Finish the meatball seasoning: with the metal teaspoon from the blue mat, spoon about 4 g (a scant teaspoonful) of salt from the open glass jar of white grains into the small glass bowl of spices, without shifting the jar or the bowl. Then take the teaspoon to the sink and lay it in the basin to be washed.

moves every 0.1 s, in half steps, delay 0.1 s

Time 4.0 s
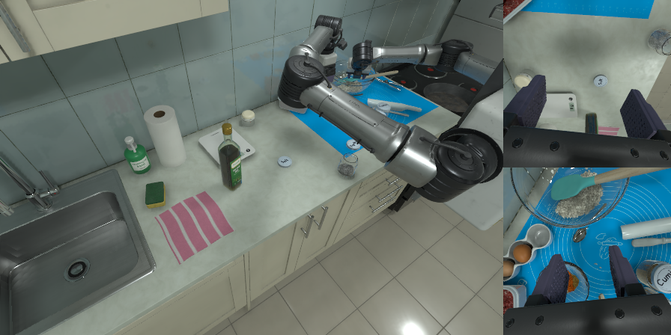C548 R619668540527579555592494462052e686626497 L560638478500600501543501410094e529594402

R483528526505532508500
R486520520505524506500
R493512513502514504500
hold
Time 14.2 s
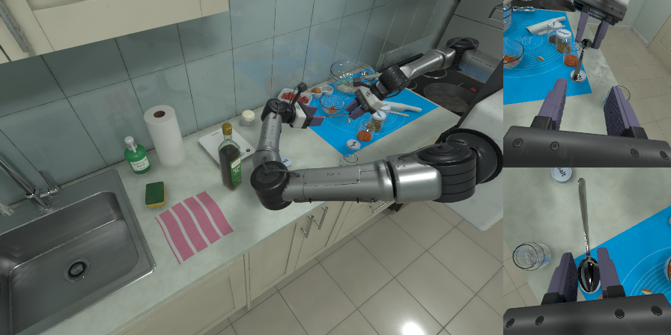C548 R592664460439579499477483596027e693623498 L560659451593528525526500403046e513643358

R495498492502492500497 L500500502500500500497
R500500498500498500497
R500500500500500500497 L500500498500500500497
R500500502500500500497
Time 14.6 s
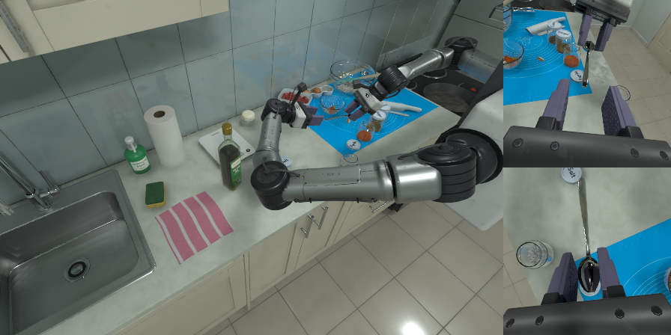C548 R591664459439579496471483594027e692623498 L560659451593528524525500403040e513643358

R500500500500500500497 L500500500500500500497
hold
R500500500500500500490 L504502502498500500487
R500500500500500500490 L513506505496500498500
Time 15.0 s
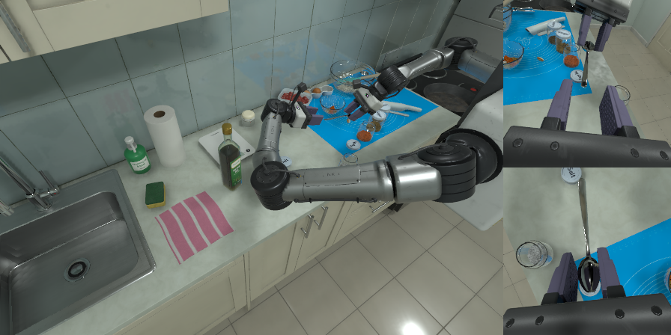C548 R591664459439579496471483594027e692623498 L560659451593528524525500403028e513643358

R500500500500500500490 L525510510493502495500
L537516512491502493500
L544518514491502493500
L539516512493502495500
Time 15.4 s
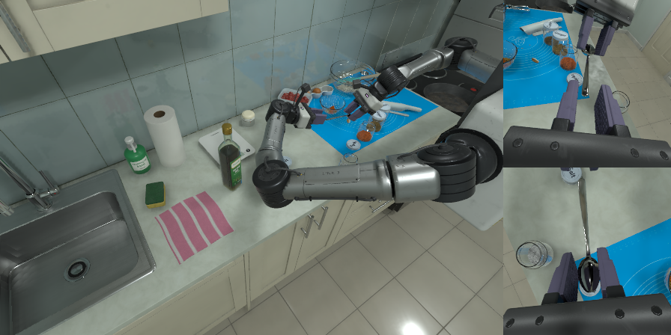C548 R591664459439579496471482594027e692623498 L566661453594525522524494403024e514645361

L535512510496502496500
L531508507
L529506505
L522506504
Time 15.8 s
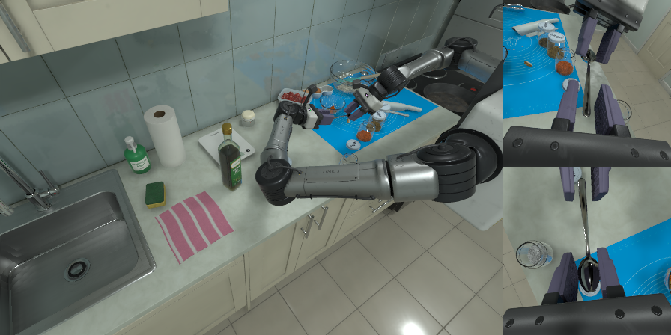C548 R591664459439579496471483594027e692623498 L574664455595524520523491403024e516648365

L515504505
L506502501
hold
L500500500500500500476
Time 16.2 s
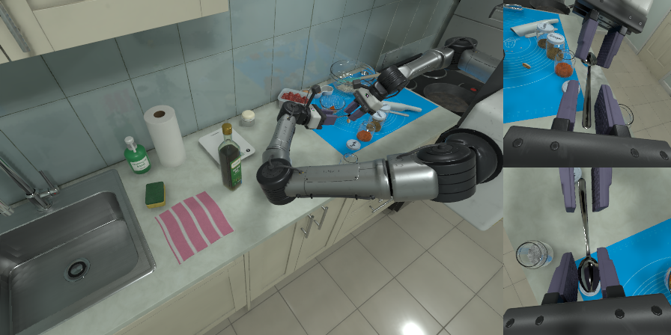C548 R591664459439579496471483594027e692623498 L576664456595524520523491403024e517649366

L500500500
hold
hold
hold
hold
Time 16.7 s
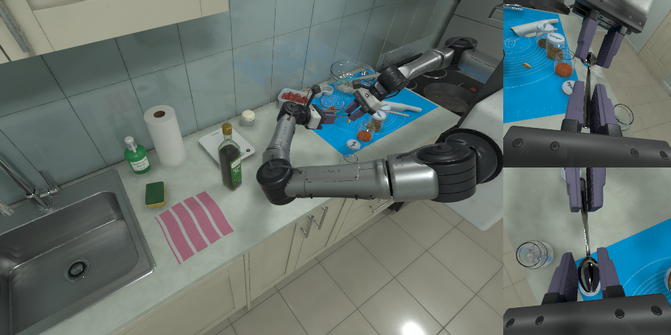C548 R591664459439579496471483594027e692623498 L576664456595524520523491403009e517649366

R500500500500500500519
hold
hold
hold
hold
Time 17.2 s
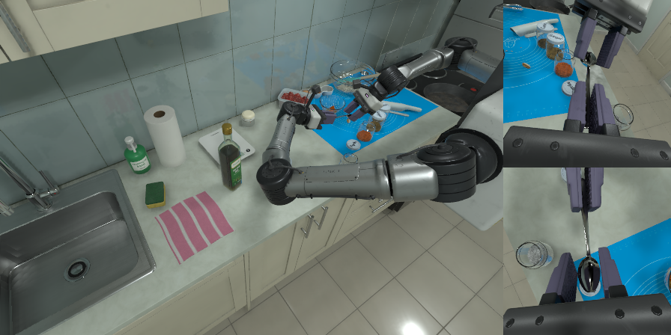C548 R591664459439579496471483594034e692623498 L576664456595524520523491403008e517649366

hold
R502498500
R510494503
R521488506
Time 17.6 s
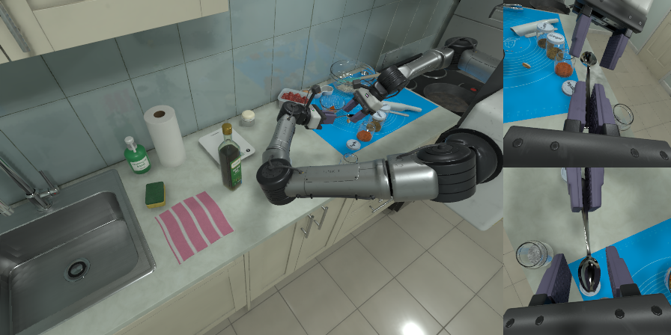C548 R591664459439579496471483594046e692623498 L576664456595524520523491403008e517649366

R539484512498502498500 L503500492500500504500
R556482516498506498500e561480502 L506500481499498510500
R571492523496512496500e574480498 L508500465498496520500
R577504526491516493500 L509500449497496528500
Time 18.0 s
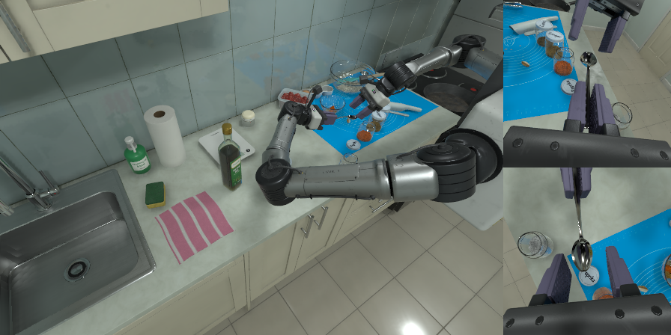C548 R601661462439579497474484595046e704619499 L577664453593529521524492403008e515646363

R579512528489518491500 L510500439495496533500
R579516528491520491500 L511500435495496535500e474444458
R581516528491520493500 L513500434495496535500e476442460
R581516528491520493500 L511498435495496535500
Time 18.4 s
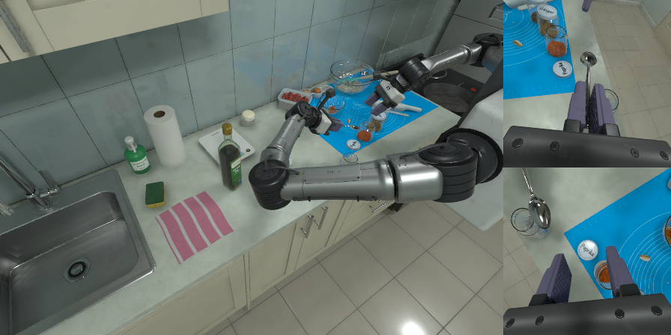C548 R615663467443582499485491598046e717619497 L579664442585548523529494404008e511638356

R579516528489520491500 L512500436494496535500
R575516527491520491500 L510504441494496537500
R561512522493516493500 L503514453494496535500
R542508514496510496500 L495522470491498533500
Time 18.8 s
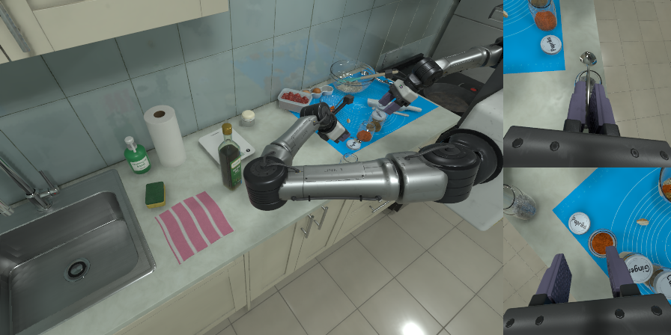C548 R633666474449586502501498600046e738619490 L582665428566571523533499406008e507626348

R521504508498506498500e519492490 L490524485491500527500
L491518495494500519500
L496512498
R500500500
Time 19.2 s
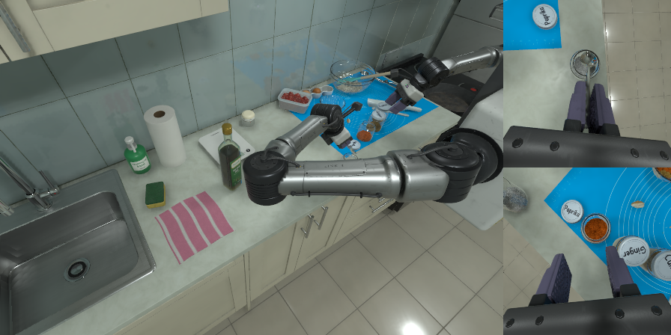C548 R637667475450586502504500600046e740618489 L580669425554582519534500406008e507624350

hold
hold
L502500502497500510500
L504502502492500519500
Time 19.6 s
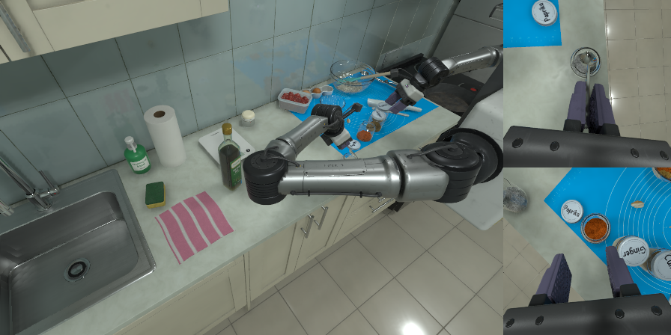C548 R637667475450586502504500600046e740618489 L580670425553582519534500406008e507625350

L508510503489500527500
L511518505489500531500
L515524507490500535500
L517528506488500535500e520488582
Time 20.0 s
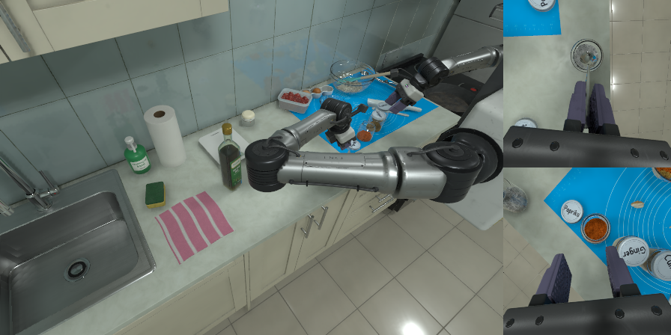C548 R637667475450586502504500600046e740618489 L582672425535593512534500406008e509623364

L519530506488500535500
L517532506489500533500
R500500500 L517532504491500531500
L513532505491500527500
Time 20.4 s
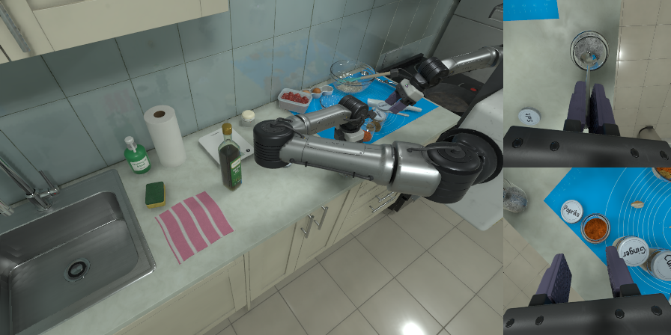C548 R637667475450586502504500600046e740618489 L585678427514599505534500406008e513621377

L510526503492500519500
L506522501497500510500
L502514500503500492500
L498510498510500475500
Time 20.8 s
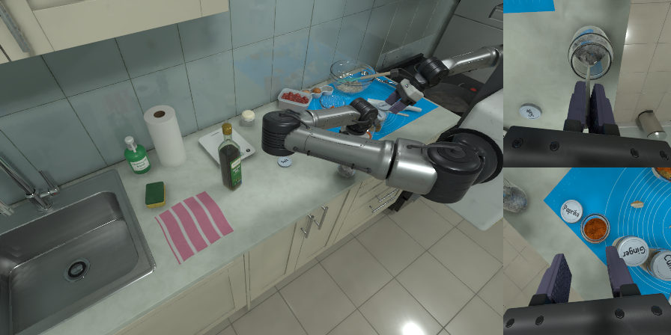C548 R637667475450586502504500600046e740618489 L587684428499600500534500406008e518623387

L496508498512500465500
L498510500512500465500
L500512500511500467500
L500510500511500467500
